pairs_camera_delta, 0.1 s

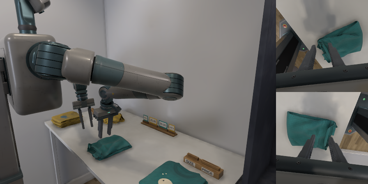R -187 236 995, -13 92 38, -75 16 -65, 45. L -315 212 1108, 17 98 3, 91 -17 39, 40. Base. Camera 582, -2 -97 -22

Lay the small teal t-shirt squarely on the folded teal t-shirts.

R: position x=+24 y=-34 z=+23 rotation rx=-3.5 ry=+0.8 rz=-3.0 grip=+1 | L: position x=-2 y=-38 z=+35 rotation rx=+4.9 ry=+10.5 rz=+3.1 grip=+2 | base forward=+0 left=+0 turn_left=+0.0
